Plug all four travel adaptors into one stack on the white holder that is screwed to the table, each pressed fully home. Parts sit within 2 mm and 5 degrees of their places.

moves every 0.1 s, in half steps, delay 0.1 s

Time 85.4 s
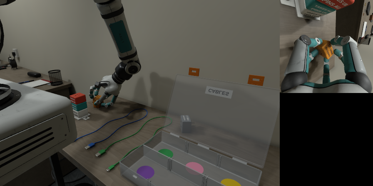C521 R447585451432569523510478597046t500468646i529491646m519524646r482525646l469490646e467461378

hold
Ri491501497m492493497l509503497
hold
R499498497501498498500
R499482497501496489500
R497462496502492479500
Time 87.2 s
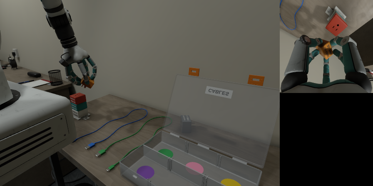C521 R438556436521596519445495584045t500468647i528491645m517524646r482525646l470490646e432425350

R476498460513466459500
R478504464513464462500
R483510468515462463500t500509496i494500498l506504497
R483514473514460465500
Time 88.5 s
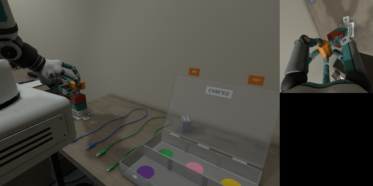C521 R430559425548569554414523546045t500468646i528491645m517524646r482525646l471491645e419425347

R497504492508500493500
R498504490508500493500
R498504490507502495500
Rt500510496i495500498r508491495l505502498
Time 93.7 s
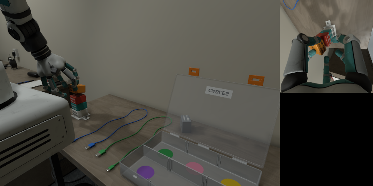C521 R425559422528589535409513540060t500462647i536488646m522531646r478531646l466493650e426422342

Rl501499497
Rl500498495
Rl501498496
Rl503497496
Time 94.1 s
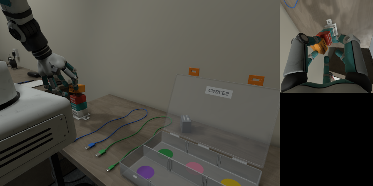C521 R426560422526591532409512540060t500461647i536488646m522531646r478531646l462494648e426422342

Rt500499499i502500500m501502500r499501500l502497498
R501500494t500498499i502499500m502502500r498502500l502496498
R501494494l503496499
R503490495t500499500l504495500
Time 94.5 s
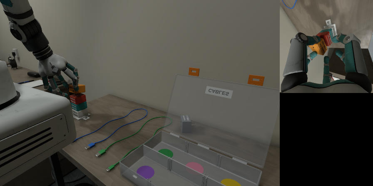C521 R426561421525592531409512540064t500459646i538488646m523532646r477532646l460491645e427422342

R505490496l501497501
R505488496501500498500t500500501
R505488498501500494500l499500501
R506490501503500486500t500501500
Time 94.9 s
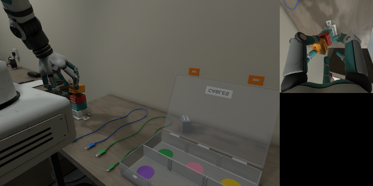C521 R426559421525592531409512540065t500459646i538487646m524533646r476533646l462487646e427421340

R505496503507500479500
R503502506508500477500
R505506507508500477500
R504508505507500483500
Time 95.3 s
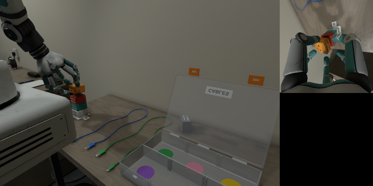C521 R428558422539585534412524540065t500460646i538487646m524533646r476533646l462487646e423423344

R501508503505500491500
hold
hold
hold
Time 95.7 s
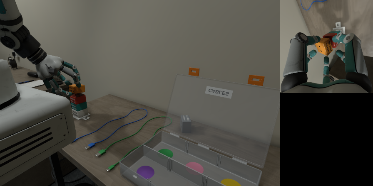C521 R428559423544582537413529541065t500460646i538487646m524533646r476533646l462487646e421424346

hold
hold
R504506497502500501500
R507510499504500502500
R509512500505500503500
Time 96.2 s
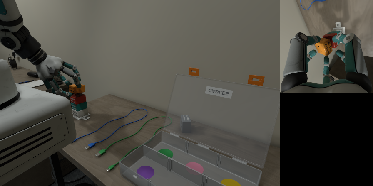C521 R429561423544582538413528541065t500460646i538487646m524533646r476533646l462487646e421425346

R509512500505500503500t500501500i499501500m499499500r501499500l501501500
R507512499505500503500t500505500i496502500m497496500r503496500l504502500
R507510499505500503500
R505506498t500501500i499500500m499499500r501499500l501500500
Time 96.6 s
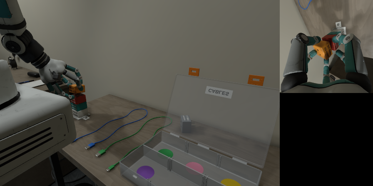C521 R430563424542581541413524542058t500464646i536489646m522530647r478530646l462488646e422425348

R502502496502500501500t500501499i496501499m498497499r502497499l506502499
R501502498t500503499i495502498m497495498r503496498l508502498
Rt500503499m497496498r503496498
Ri497501499
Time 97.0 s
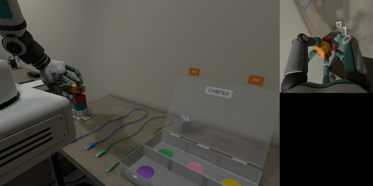C521 R430563424542580542413524543053t500466646i531490645m522528646r480527645l462488646e422425348

hold
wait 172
R503498499499498502500i501500500l507503498
R504496502499496502500t500498501i503499501m499500500r499501501l504502499
R505494503501496503500t500495501i506498502m502504501r497504501l501501500
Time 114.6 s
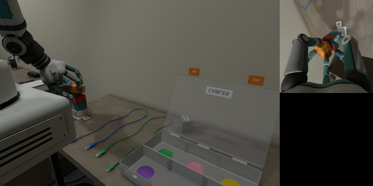C521 R430563424541581542412523542050t500466645i530490644m520526645r481527645l464488646e422425347

R504492502502496501500t500494501i507498502m504505502r496505502l498500501
Ri505498501m503504501r497504501
R503498499
Rt500501500i499500500m499499500r501499500l501500500
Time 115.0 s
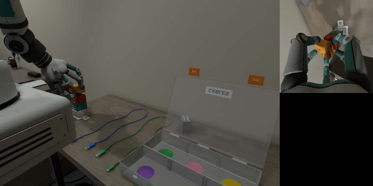C521 R431562425540581544411523540062t500461646i537488646m523531647r477531647l463488647e423425347

R501498498t500502499i497501499m498497499r502497499l504501499
Rt500505499i492502498m495493498r505493498l508503498
Rt500507498i489503497m493491497r506491497l511504497
Rt500504499i494502498m496495498r503495498l505502498
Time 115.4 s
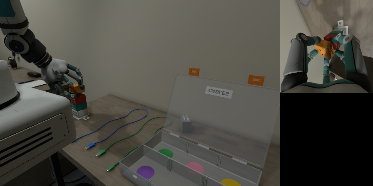C521 R431562425540581544411523540054t500464646i534489646m520528645r480527645l468490645e423425347

Rt500503499i493502498m496495498r503496498l505502498
Rr504496498l506502498
hold
hold
Rr503496498l505502498
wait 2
R502500496503500499500
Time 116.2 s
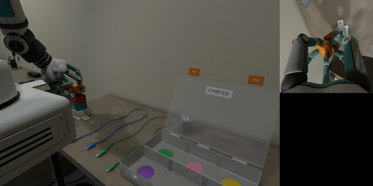C521 R431562425540580544411523540049t500467645i532490645m519525645r481525645l470490645e423425347

R501500494508500497500
R499500493512500495500
R497500492514500491500
R497502492515500492500
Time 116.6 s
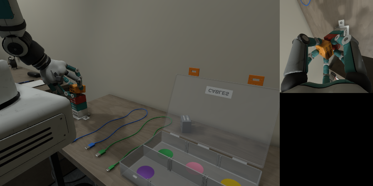C521 R431562424543576549412523541048t500467645i531490645m518525645r481525645l471490644e421425347

R497502492514500494500t500502499l503501499
R497502492512500495500m498498499
R500502496
R502504496i497501499
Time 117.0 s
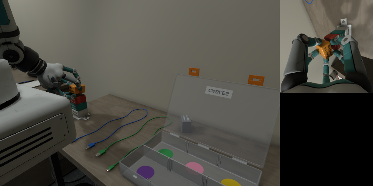C521 R430563423546569556413523544047t500467645i529491645m518524644r481525645l471490644e418427349

R501506498l504501499
R499506497m499499500
Ri499500500r504496498
R502504496l506502498
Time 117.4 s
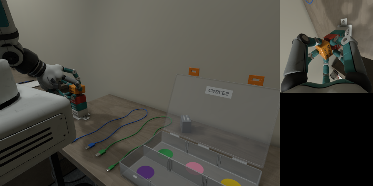C521 R430563423546569556413523544046t500467644i528490644m517523644r481525645l470490645e418427350

Ri500501500m499499499
hold
Rt500501500r502498499l503501499
R501500498t500499500i500499500m500500501r500499500l501500500
R501498498i501500500m501501501r500501500l499500500
R501496498t500499500r500501500
R504492497496500503500t500499500i502500500m501502500r499501500l498500500
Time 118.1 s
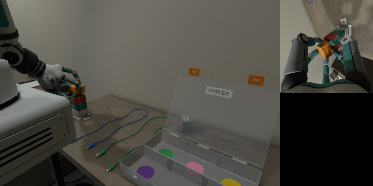C521 R430563423546569556413523544048t500466645i528490644m517523644r480526645l469490645e418427349

R503486499492500507500t500498500i502499500m501502500r499501500l498499500
R504484500487500511500t500495500i506497500m503505500r497504500l495498500
R506484501483502516500t500490501i513495501m508511501r494509501l490497501
R505486503478502520500i514495501m508511501l491497501
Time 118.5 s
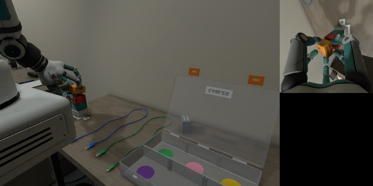C521 R431561423541577549412520542060t500460645i535488645m521529645r477530645l464488645e423424345

R504488505475502521500t500495501i509498501m506508501r496506501l493498501
R504490505475502521500t500498501i503500501m503504501r498504501
R504490505477502522500
R505492503477500522500
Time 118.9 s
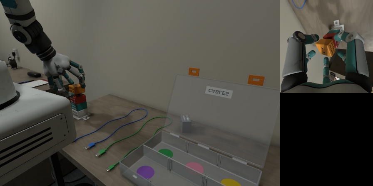C521 R431559424528590533410513541075t500455646i544486646m527537646r473537647l457486646e428422342

R505492503475500521500t500499500
R505492503475502521500
R505494503474502523500
R506496506477500522500
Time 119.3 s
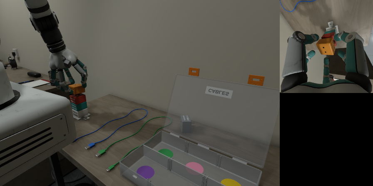C521 R432558425513598516409506540076t500454646i544486646m527537646r473537647l457486646e432423345

R507496508478500520500
R508502506483500516500
R506514506491500509500
R504520502t500503500i498501500m499498500r502498500l502501500
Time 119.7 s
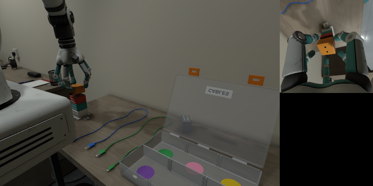C521 R433559426502600504408501540076t500454646i544486646m527537646r473537647l457486646e435425349

R501518498t500502500i497501500m498498500r502497499l503501500
R500512496t500507498i490503498m494492498r507491497l510503498
Rt500501500i499500500m499499500r501499500l501500500
Rt500503499i496501499m497496499r503496499l504501499
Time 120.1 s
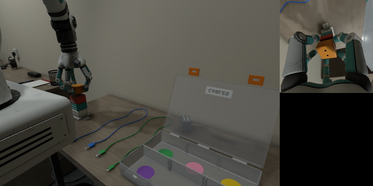C521 R433562427502600504408501540065t500459645i538488645m524533646r477532645l463488645e435427353

Rt500499501i502499501m501502501r499502501l499499501
Rt500503501r501498501l503501501
Ri502499501r501498501
Rt500504501r502497501l504501501
Rt500505500r503496500l504502500
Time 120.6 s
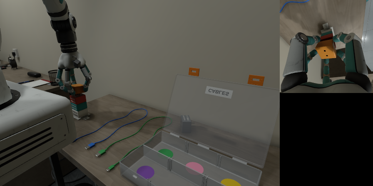C521 R433562427502600504408500540063t500461647i540487646m524534646r478530646l465488647e435427353

Rt500505500r503496500l505502500
Rt500506500r503496500l505502500
Rt500505500r503496500l505501500
Rt500505500r500499500l505501500
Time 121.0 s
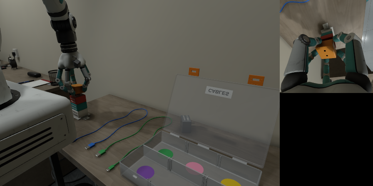C521 R433562427502600504408501540057t500467647i540487646m525534646r480527647l469490647e435427353

Rt500501500l505502500
Rt500503499i498501500m499498500r502497499l503501499
Rt500509496i489504497m494491497r508489495l510503495
Rt500514494i482506494m489484494r513482491l518505491
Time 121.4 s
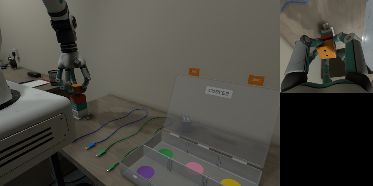C521 R433562427502600504408501540053t500469647i539488646m524533646r482526647l473491647e435427353

Rt500516492i480506492m487483492r514480488l520506489
Rt500516493i481505493m487485493r513480489
Ri482504494
hold
Rm487487494r512481490
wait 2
R500496496505500498500
R499494493511500497500
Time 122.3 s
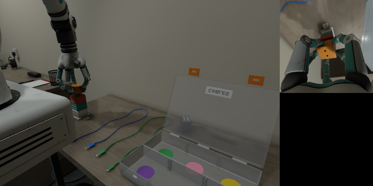C521 R433562427502600504408500540050t500470646i537489646m523531646r482526646l474492646e435426352

R500494491514498496500i482503494m486487493r511480489
R497496492514498496500
R499498493
R500500496
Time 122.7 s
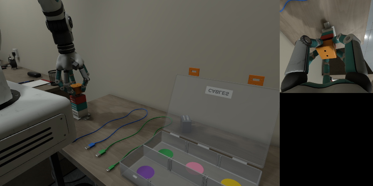C521 R433562426505599513408499539050t500470646i536489646m523531646r482525646l474491646e434424349

R501504498i482502494m486488494r511480490
R501506498
R501506498
R500506496
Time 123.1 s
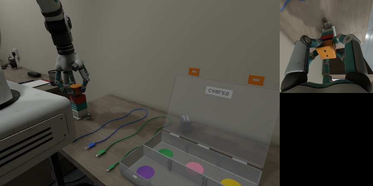C521 R433563426505599513408499539050t500470646i536489646m522531645r482525646l474491646e434425349

R500506496i482501494l520507490
hold
hold
hold
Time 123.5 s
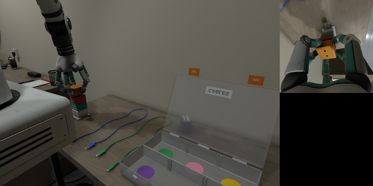C521 R433563426505599513408499539050t500470646i536489646m522531645r482525646l473491646e434425350

R501500498t500509497i490500497m492493497r507489495l512504495
Rt500501500i499500500m499499500r501499500l501500500
R502496496t500499500i501500500m500501500r499500500l499500500
R500492496
R499486497t500500499i500499500m500501500r500500499
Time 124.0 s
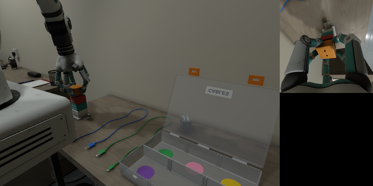C521 R433563426505599513408500539054t500468647i538489646m523532646r480527647l471491647e434425349

R497480496501500498500t500499500i501499500l500500499
R496474491t500496500i504498500m502504500r498503500l497499500
R490472485501500498500t500496500i502499500m501502500r498503500l497499499
R485474481500500496500t500496500i502499500m501502500r498503500l496498499
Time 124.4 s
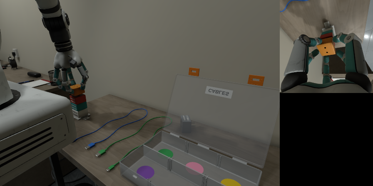C521 R431558424506599514408500539060t500465647i540488646m525535646r479529647l469490646e433423345

R480480478499500493500i500499500m500499500l497499500
R478490477l496499500
R478498477500500496500i499500501l497499501
R486504484500500496500i498501501
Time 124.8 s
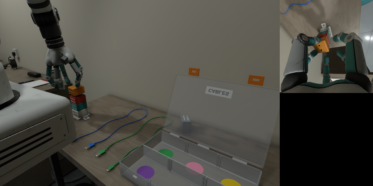C521 R427556420510599513408504539062t500463647i540487646m525534646r478530647l465489646e431421341

R494510490m499498500
R498518495i497501500m498498501
R500524496t500499500i497501500m498498501
R501524498m498498500
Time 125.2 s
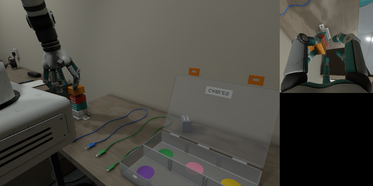C521 R426559419512598513408505539061t500463647i538488647m524533647r478531647l463488647e431422342

R502528496
R500530496l502501500
R501532494
R502538492l501502503
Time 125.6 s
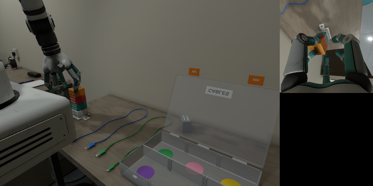C521 R426562420513598516408506539060t500462647i536488647m522531646r478531647l463487643e430423345

R502542492
R502542492l501503506
Rl501504507
Rl501504508
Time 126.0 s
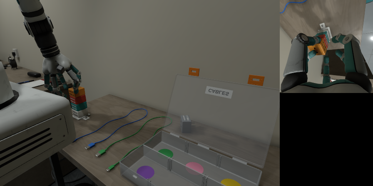C521 R426562420514597519408506540060t500462647i536488647m522531646r478531647l464486642e429423345

Rl500505508
R503536490t500498500i502499500m501501500r499502500l498505509
R503516490l497505509
R505494491487500507500l496505508
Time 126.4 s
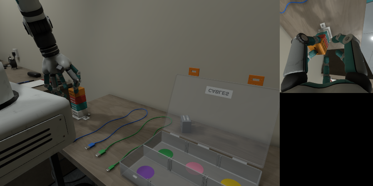C521 R426561419515597518408506540063t500460647i537488647m523532646r477532647l464487647e429422344

R512474495492510507500m501501500
R527458496497522505500l496503502
R561454492499538502500l500498497
R593466486499550497500l501497496
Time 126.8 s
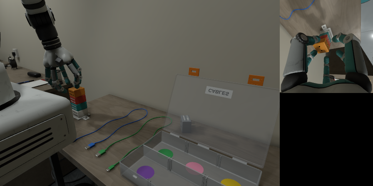C521 R432554418515598514416506554064t500460647i538488647m523532646r477532647l461491651e432420338

R611488486497554496500l501497496
R617508489494554494500
R619522488492552494500
R618528486489548494500
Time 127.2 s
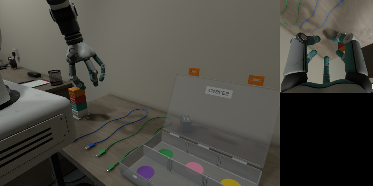C521 R454554416521598504440509579064t500460647i538487647m524533646r477532647l462488647e437420340

R617532485491546495500
R615536484492546494500
R613540483493546492500
R613540483493544492500
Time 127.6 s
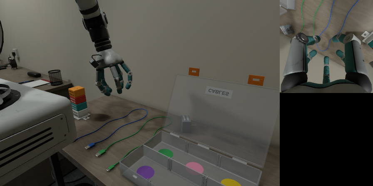C521 R482562412523597488476518595064t500460647i538487647m524533646r477532647l462488647e449427352

R611542482495542493500
R612542480495542493500
R613542478496544491500
R611540479497544489500
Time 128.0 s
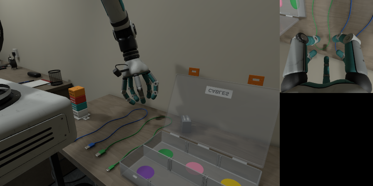C521 R503570408522595478504522597064t500460647i538487647m524533646r477532647l462488647e459434358

R598534477497540489500
R585528477497534489500
R565520480497526492500
R544512485499520493500
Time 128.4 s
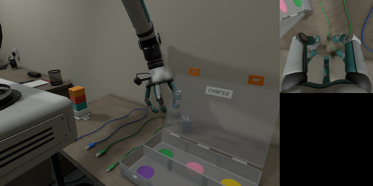C521 R525578403520593468535524591064t500460647i538487647m524533646r477532647l462488647e474446364

R523506490500512496500
R509500496
hold
hold
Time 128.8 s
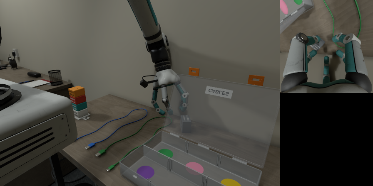C521 R528579402520592467540523589064t500460647i538487647m524533646r477532647l462488647e476448364

hold
R508502489t500499500i501500500m501501500r499501500l499499500
R517502480
R524504472t500499500
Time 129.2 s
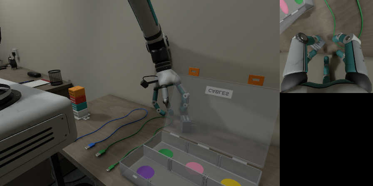C521 R530579400520592467540523589066t500459647i539487647m524533646r476533647l461487647e477448363

R527504471501498498500
R529506470
R528508472500498500500
R526516473
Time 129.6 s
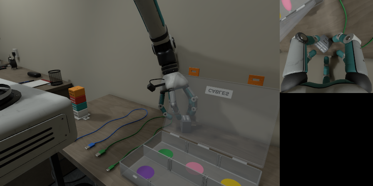C521 R535581395521592467540522589067t500459647i539487647m524533646r476533647l461487647e479447361

R523522478t500502500i498501500m499499500r501498500l502501500
R515524485t500505500i496501500m497496500r503496500l504502500
R508522493t500504499i495502499m497496499r503496499l505502499
R503512495t500501500i499500500m500499500r501499500l501500500
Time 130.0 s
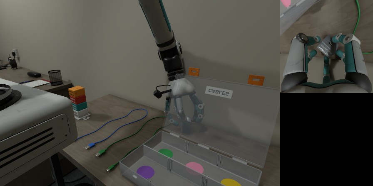C521 R540586391521592467539523589059t500463647i536488647m522531646r478530647l464489647e483451361

Rt500501500i499500500m500500501r500499500l501500500
Rt500504499i494502498m497496499r503495498l506502498
R500498500t500501500i499500500m499499500r501499500l501500500
Rt500503500i497501500m498497500r502498500l503501500
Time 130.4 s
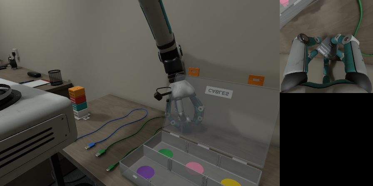C521 R540587391521592467539523589054t500465646i533489646m521529646r480528646l467489646e484451361

Rt500503501i497501501m498497501r502498501l502501501
Rt500504500m497497500l503501500
Rt500499500i496501500m500500499r502497500l504501500
Ri495502500m500500499r503496500l504501500
